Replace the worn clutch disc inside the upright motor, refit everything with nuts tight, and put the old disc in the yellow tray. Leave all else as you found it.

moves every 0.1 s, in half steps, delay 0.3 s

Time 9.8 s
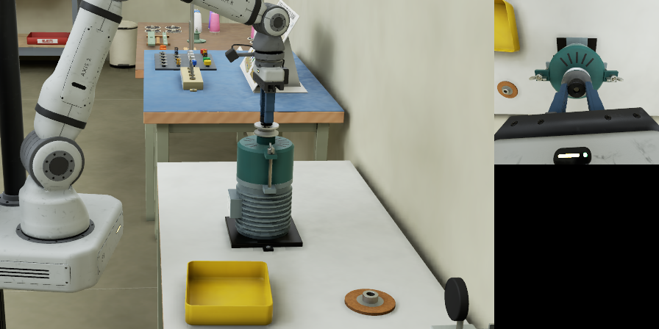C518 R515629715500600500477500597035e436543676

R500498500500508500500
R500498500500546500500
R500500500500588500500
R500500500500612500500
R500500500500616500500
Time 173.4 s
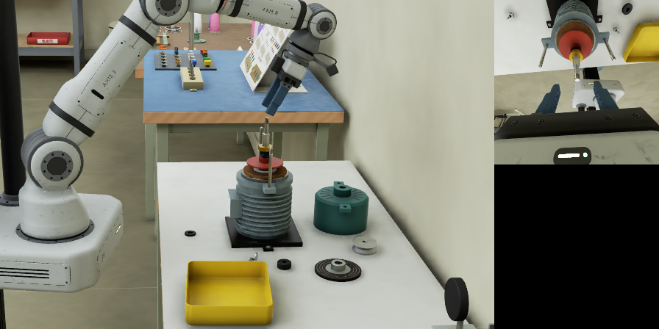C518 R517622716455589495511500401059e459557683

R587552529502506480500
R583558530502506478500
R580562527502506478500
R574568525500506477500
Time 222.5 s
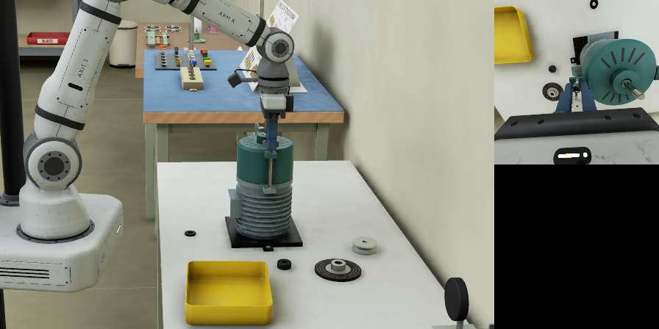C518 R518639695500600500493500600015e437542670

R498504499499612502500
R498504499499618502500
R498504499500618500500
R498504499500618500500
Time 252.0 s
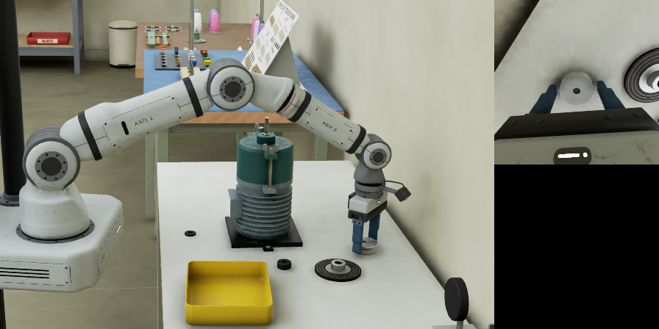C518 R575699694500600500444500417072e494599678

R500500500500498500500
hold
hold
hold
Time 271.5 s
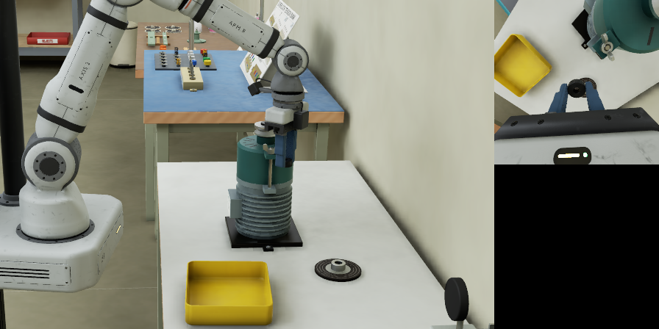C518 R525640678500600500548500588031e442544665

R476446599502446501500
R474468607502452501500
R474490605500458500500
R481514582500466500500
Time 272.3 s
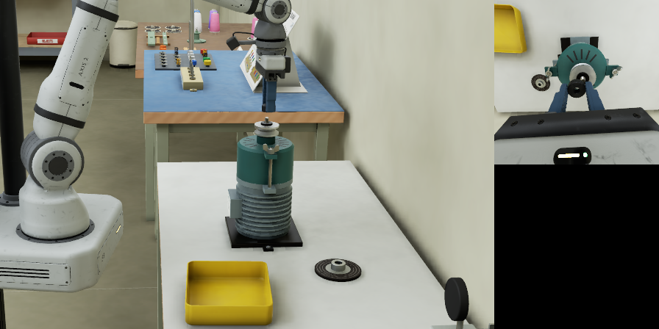C518 R516622713500600499480501598031e434542674

hold
hold
R501506498
R501512498
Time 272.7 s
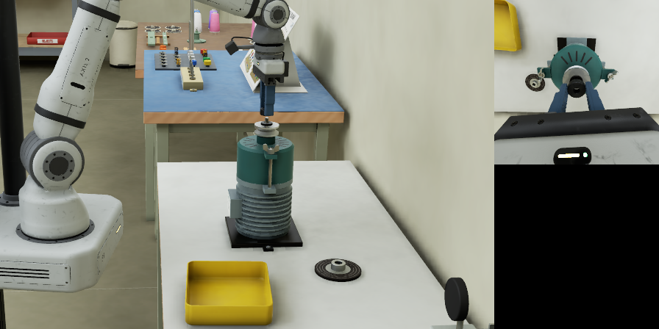C518 R515624715500600500477500597031e435543675

R501516498
R500512500
R500506500
hold
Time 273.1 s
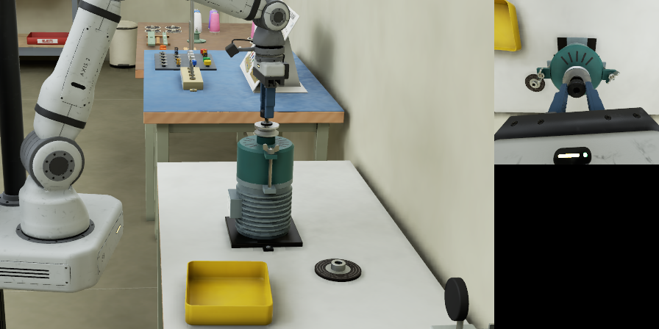C518 R516626715500600500477500597031e435543676

hold
hold
R498504499
R498508499500508500500
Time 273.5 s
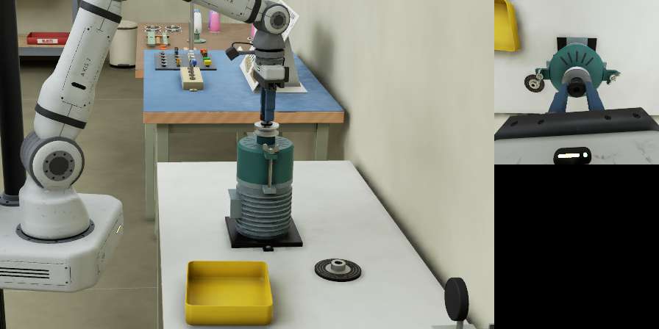C518 R516627715500600500477500597031e436543676

R500506500500546500500
R500504500500588500500
R500504500500612500500
R500504500502618501500
R500504500502618501500
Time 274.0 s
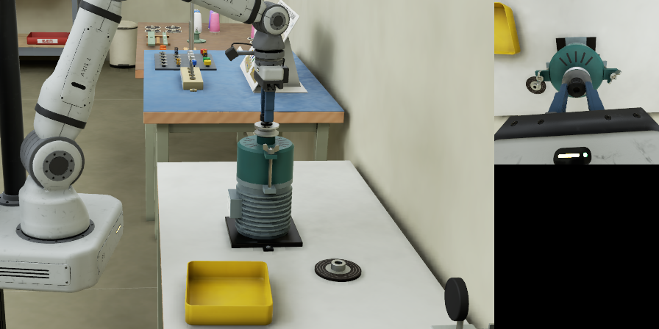C518 R516628715500600500498500600031e436543676

R500504500500618500500
R500504500500618500500
R500504500502618501500
R500504500502618501500
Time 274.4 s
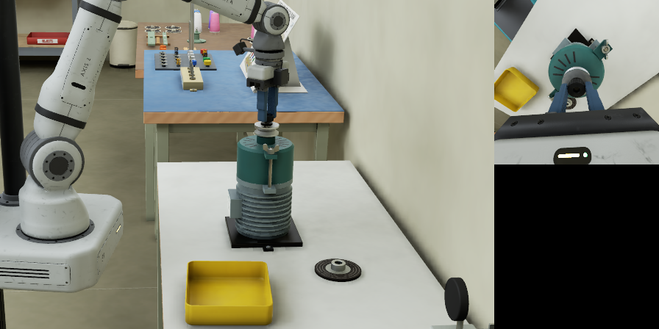C518 R516628715500600500564500577031e436543676

R500504500500618500500
R500504500500618500500
R500504500500618500500
R500504500500620500500
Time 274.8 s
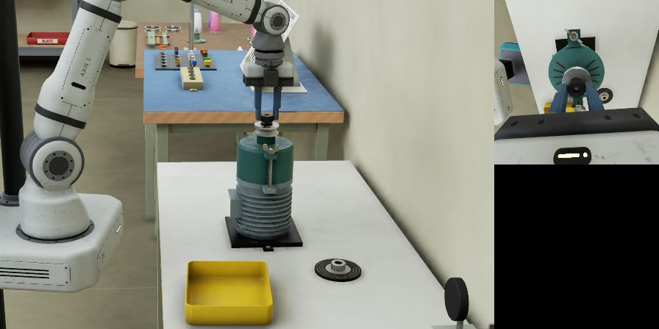C518 R516628715500600500600500504031e436543676

R500504500502620501500
R500504500502618501500
R500504500502618501500
R500504500502618501500
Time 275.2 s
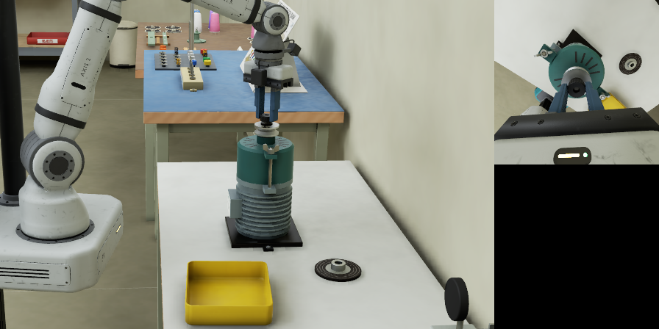C518 R515628715500600500562500422031e435543676

R500504500502618501500
R500504500502618501500
R501504498502618501500
R501502498502618501500
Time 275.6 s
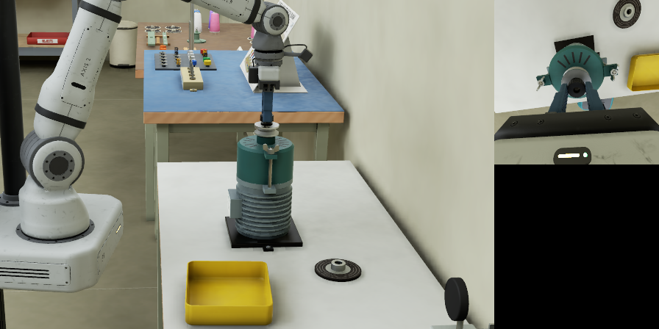C518 R515628715500600500494500400031e435543676

R501502498500618500500
R501502498500618500500
R501502498500618500500
R501502498500618500500
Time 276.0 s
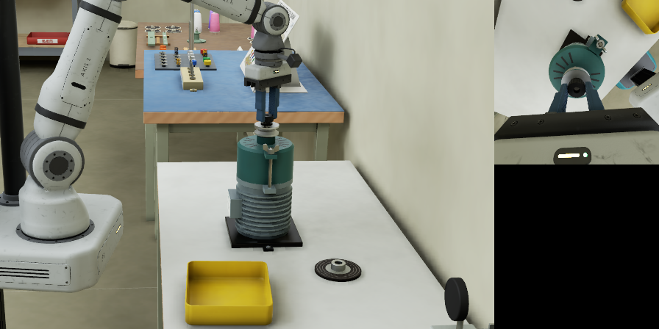C518 R515628715500600500416500445031e436543676

R501502498500618500500
R501502498500618500500
R501502498500610500510
R501502498500572500500
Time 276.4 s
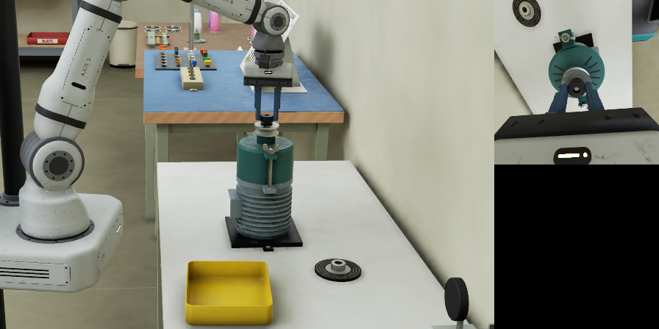C518 R516628715500600500401500515031e436543676

hold
hold
R499500502500494500500
R500500500500454500500
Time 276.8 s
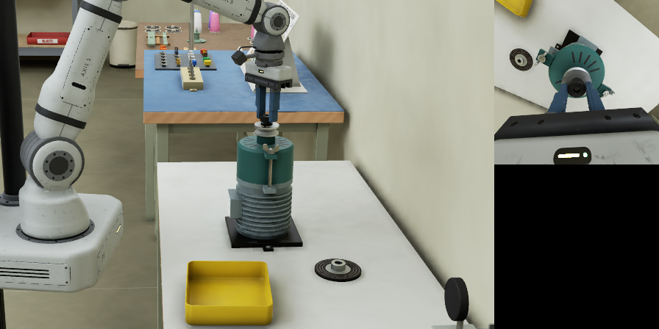C518 R516628715500600500435500576036e436543676

R500500500500412500500
R500498500500388500500
R500498500500384500500
R500500500500384500500
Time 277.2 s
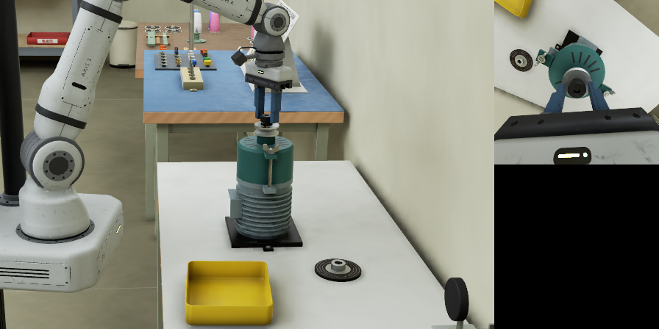C518 R516629715500600500428500569041e436543676

R498500499500384500500
R500500500500384500500
R500498500500384500500
R500500500500384500500
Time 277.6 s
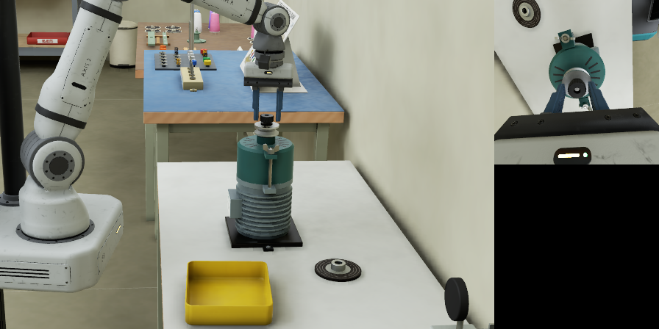C518 R516629715500600500400500496041e436543676

R500500500500382500500
R500500500500382500500
R500500500500384500500
R500498500500384500500
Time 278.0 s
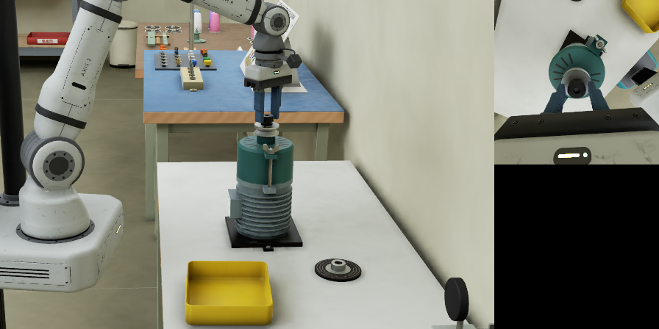C518 R516629715500600500436500423041e436543676

R500498500500384500500
R500500500500384500500
R500500500498384499500
R500500500498384499500
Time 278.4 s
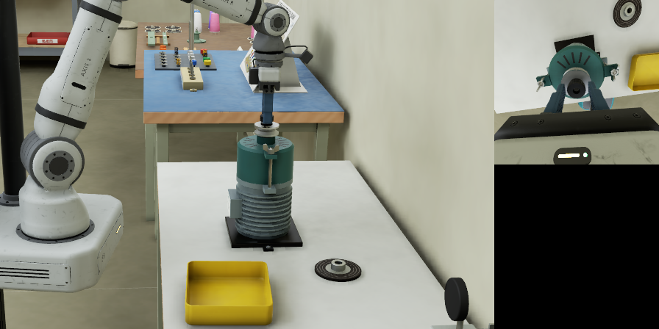C518 R516629715500600500514500401041e436543676

R498500499500382500500
R498500499500382500500
R500498500500384500500
R500498500500384500500
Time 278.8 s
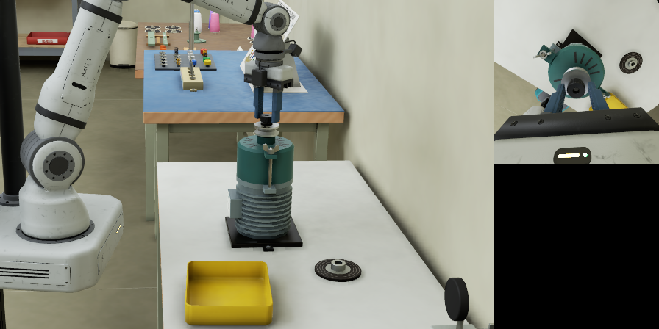C518 R516628715500600500582500443041e436543676

R500500500500384500500
R500500500500384500500
R500500500500384500500
R500500500500384500500
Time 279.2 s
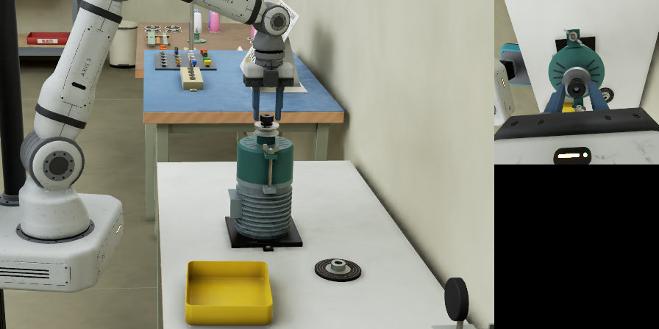C518 R516628715500600500594500533041e436543676

R500500500500384500500
R500498500501386498500
R500498500500394500480
R498498499500430500500
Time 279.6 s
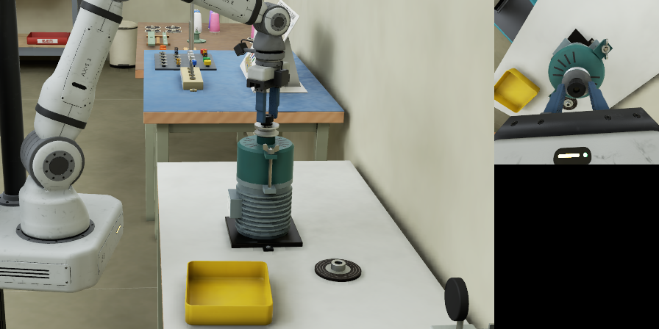C518 R516628715500600500549500587041e436543676

R500500500500468500500
hold
hold
hold
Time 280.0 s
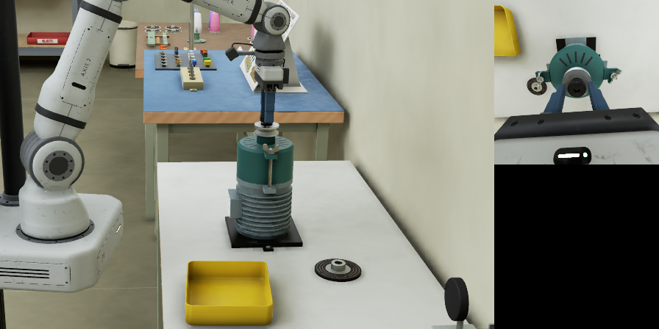C518 R516628715500600500481500598040e436543676

hold
R500500500500546500500
R500500500500594500500
R500500500500616500500
R500500500500616500500
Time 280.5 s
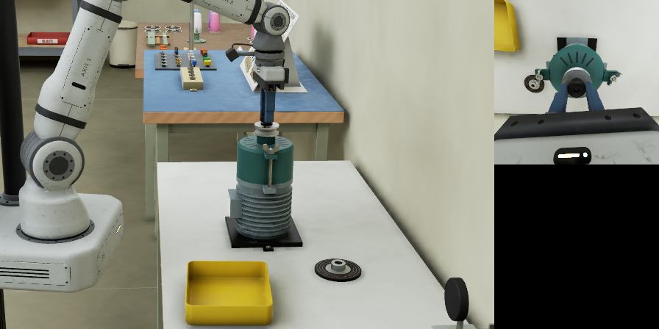C518 R516628715500600500477500597031e436543676

R500500500500616500500
R500500500500616500500
R500500500500616500500
R500500500500618500500
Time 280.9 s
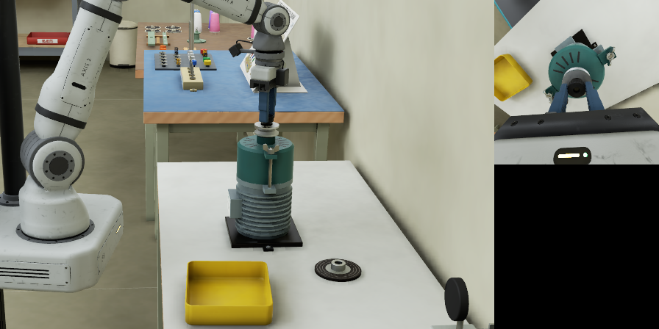C518 R516628715500600500548500588030e436543676

R500500500500618500500
R500500500500616500500
R500500500500616500500
R500500500500616500500
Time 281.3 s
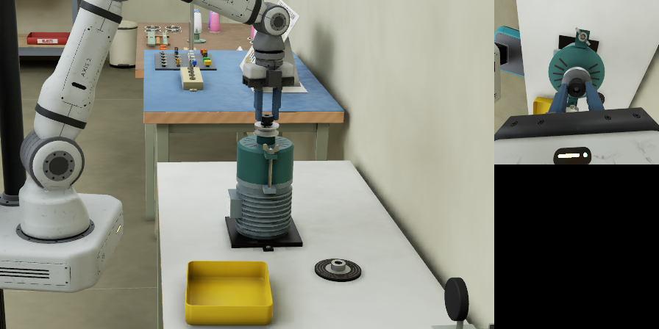C518 R516628715500600500597500524030e436543676

R500500500500616500500
R502500501500618500500
R502500501500618500500
R502500501500616500500
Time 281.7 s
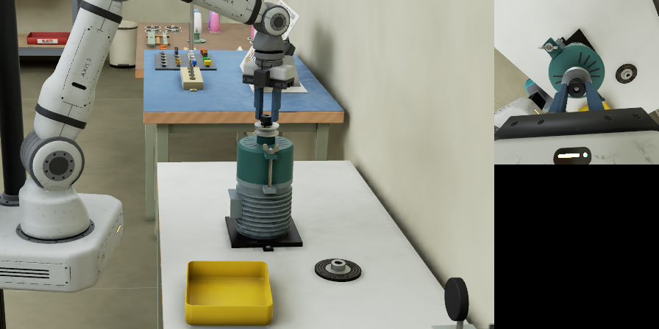C518 R516628715500600500583500444030e436543676

R502500501500616500500
R502500501500616500500
R502500501500618500500
R500500500500618500500
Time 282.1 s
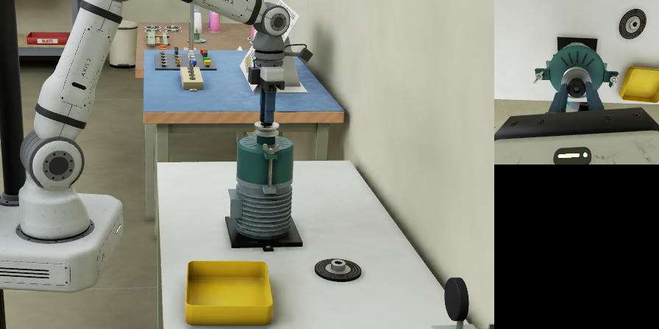C518 R516628715500600500514500401030e436543676

R500500500500616500500
R500500500500616500500
R500500500500616500500
R500500500500618500500
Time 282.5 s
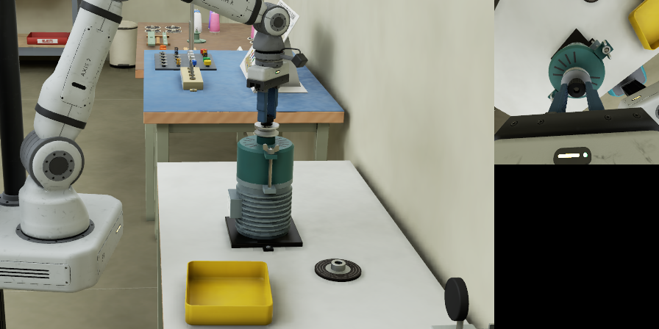C518 R516629715500600500436500423030e436543676

R500500500500618500500
R500500500500616500500
R500500500500616500500
R500500500500610500510
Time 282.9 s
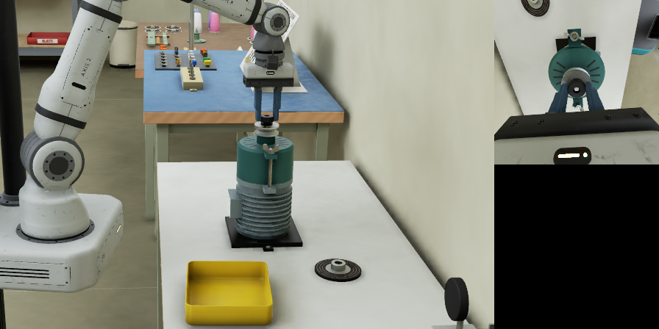C518 R516629715500600500400500506030e436543676

R500500500500570500500
R500500500500528500500
hold
R500500500500492500500
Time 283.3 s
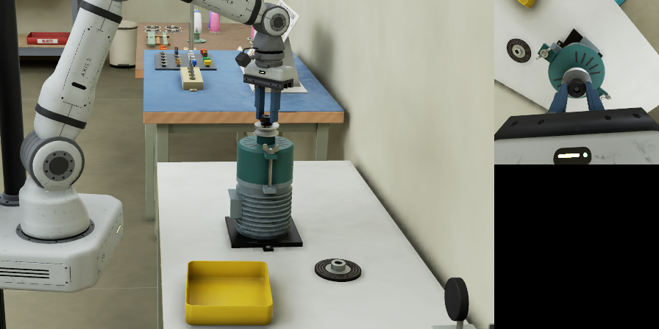C518 R516629715500600500428500570030e436543676

R500500500500452500500
R500500500500412500500
R500498500500390500500
R500498500500384500500
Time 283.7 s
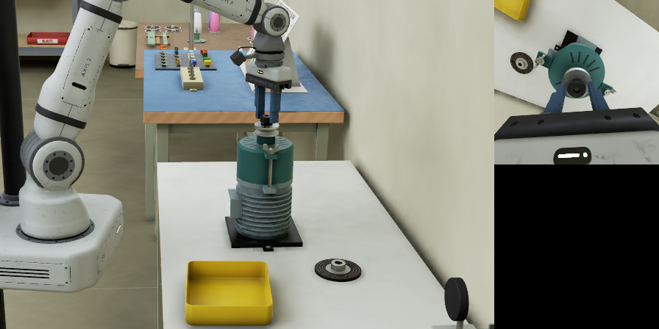C518 R516629715500600500436500577040e436543676

R500500500500382500500
R500500500500384500500
R500500500500384500500
R500500500500384500500
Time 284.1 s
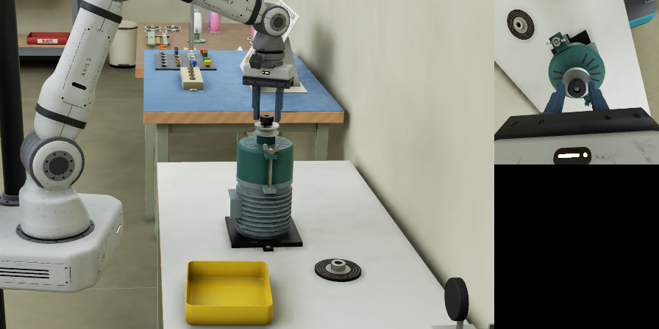C518 R516629715500600500401500517040e436543676

R500500500500384500500
R500500500500384500500
R500500500500382500500
R500498500500382500500
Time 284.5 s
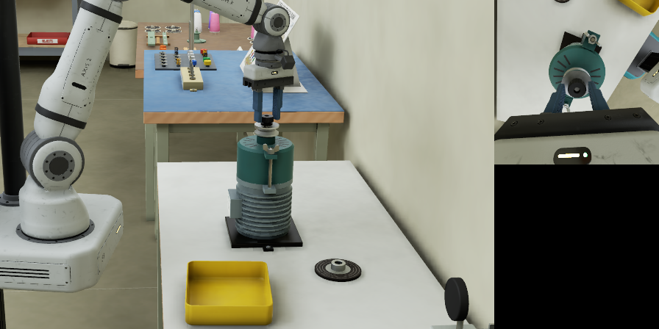C518 R516629715500600500428500430040e436543676

R500498500500384500500
R500500500500384500500
R500500500500384500500
R500500500500384500500
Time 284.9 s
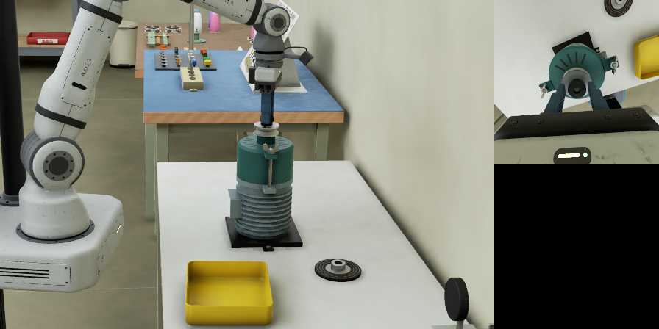C518 R516629715500600500493500400040e436543676

R498500499500384500500
R498500499500382500500
R500500500501382498500
R500500500501384498500
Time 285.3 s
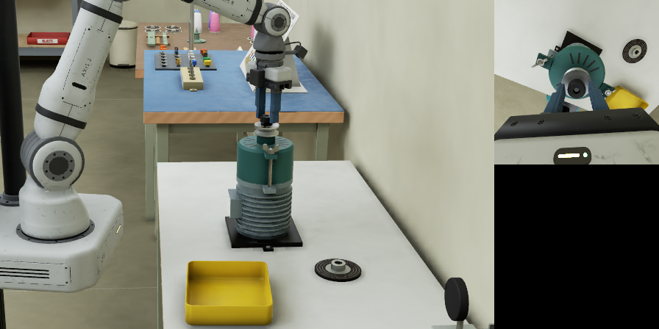C518 R516629715500600500576500435040e436543676

R501500498498384499500
R500498500498384499500
R500498500500384500500
R500500500500384500500
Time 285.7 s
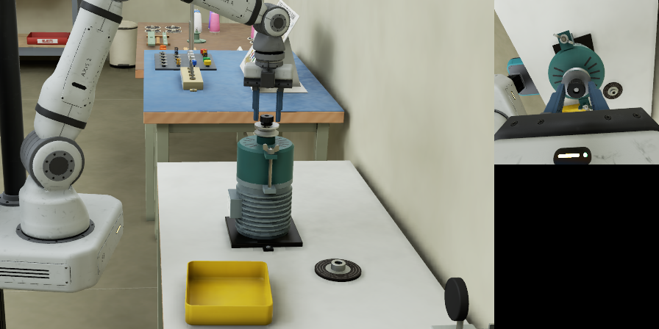C518 R516629715500600500600500503040e436543676

R500500500500384500500
R500500500500384500500
R500500500500386500500
R500500500500394500480
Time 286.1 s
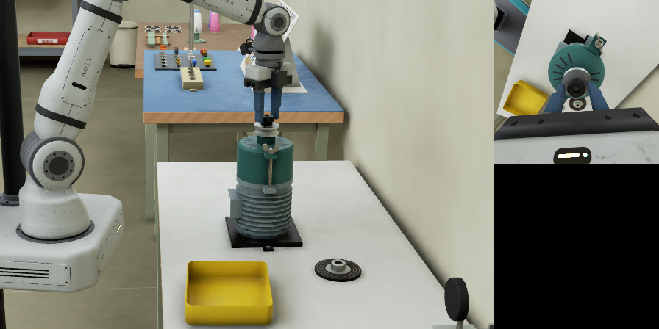C518 R516629715500600500566500576040e436543676

R500500500500430500500
R498498499500470500500
R498498499500492500500
hold
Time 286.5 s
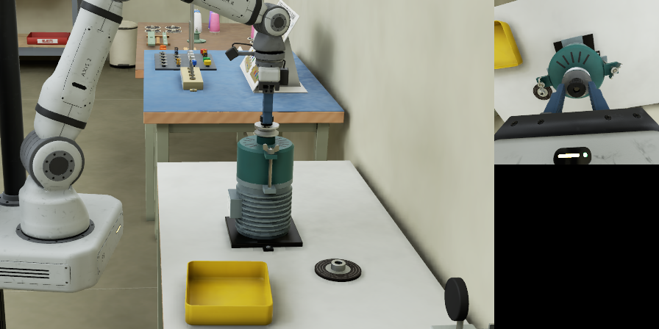C518 R516629715500600500491500600040e436543676

hold
hold
hold
R500498500502546501500
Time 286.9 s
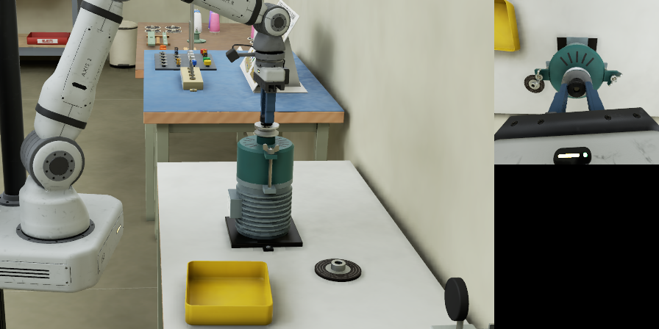C518 R516629715500600500477500597030e436543676

R500498500502594501500
R498500499500616500500
R500500500500616500500
R500500500500616500500
R499500502500616500500
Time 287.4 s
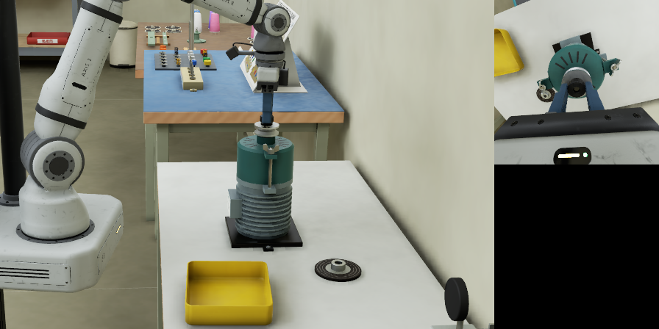C518 R516629715500600500519500598030e436543676

R499500502500616500500
R499500502500616500500
R499500502500618500500
R499500502500618500500
